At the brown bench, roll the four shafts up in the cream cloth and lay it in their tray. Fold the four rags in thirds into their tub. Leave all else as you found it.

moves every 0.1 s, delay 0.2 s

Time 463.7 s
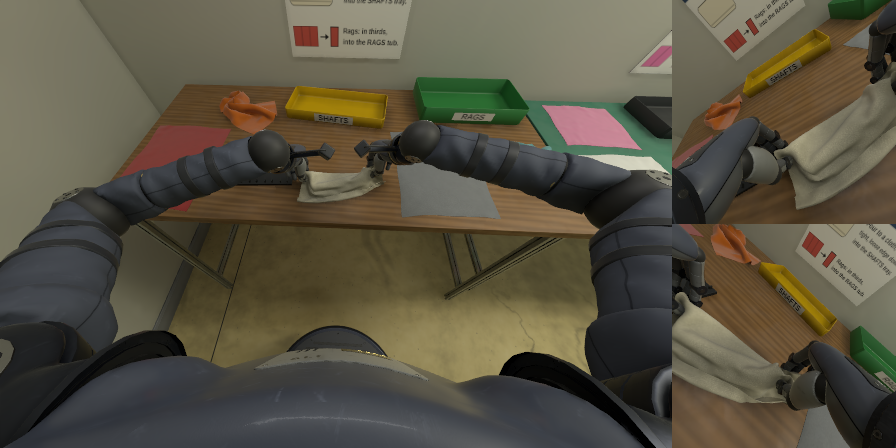C558 R525614363491600502483496598000t516546621i521561626m504561625r487555622l472557609e605564300 L476615360508599506501506400000t517454622i521441627m504447624r488450622l473448609e397578302 E503558

R500493502500501500500 L499493504500501500500
R500493502 L500493503
R500493503 L500493504
R500493504500501501500 L500493505500501500500
R500494504 L500494506
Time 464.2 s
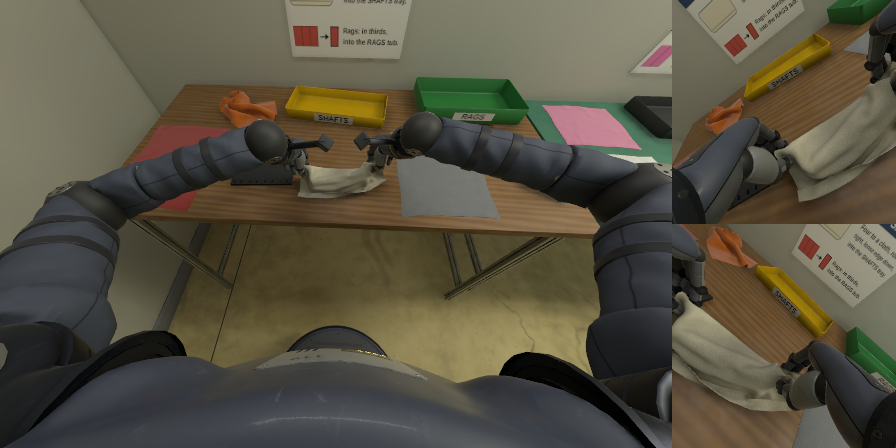C558 R525610364491600503484496599000t516546621i521561626m504561625r487555622l472557609e605562300 L476611362508600505499505400000t517454622i521441627m504447624r488450622l473448609e397575304 E503558

R500494504500501500500 L499494506500501500500
R500494504500502500500 L499494506501501500500
R500493504 L499494506501501500500
R500494504500501500500 L499494506500502500500
R500495503 L500494505
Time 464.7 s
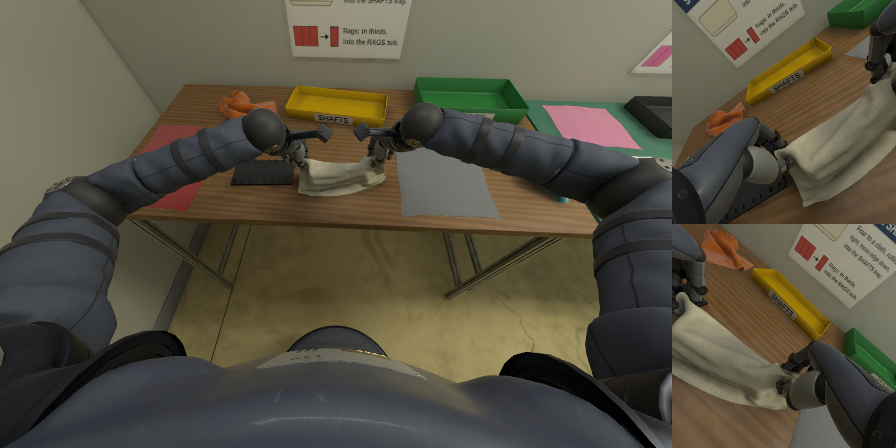C558 R524608367491600503486496599000t516546621i521561626m504561625r487555622l472557609e604561301 L476608365508599505497506400000t517454622i521441627m504447624r488450622l473448609e398574305 E503558

R499497501500501500500
R500498500
hold
hold
hold
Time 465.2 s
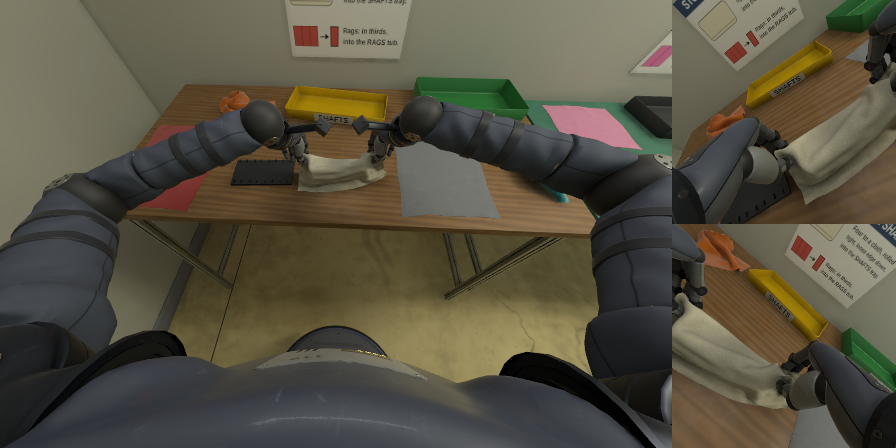C558 R524606368491600503488496599000t516546621i521561625m504561625r487555622l472557609e603560302 L476607367508600505495506400000t517454622i521441627m504447624r488450622l473448609e398573305 E503558

hold
hold
hold
hold
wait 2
R500496503 L499496504500501500500
